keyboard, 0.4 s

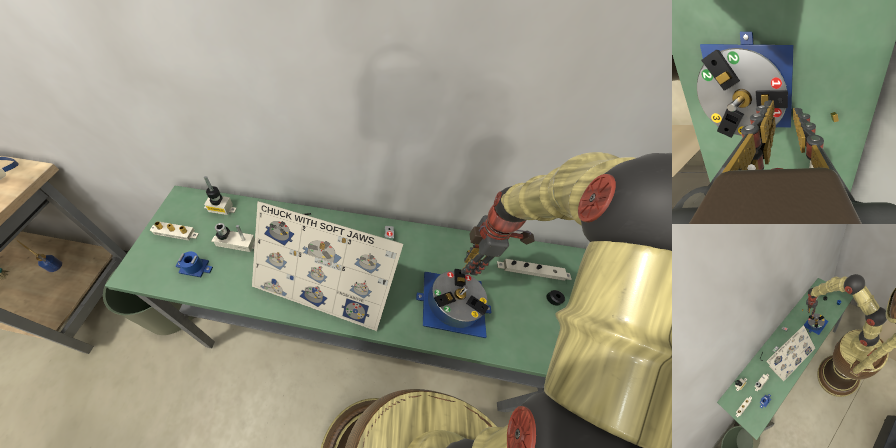R 397 792 432, 0 100 0, 14 0 99, 27. Base. Camera 922, 0 81 59, 100 0 0

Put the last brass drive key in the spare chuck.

> d54 f18 w81 q12
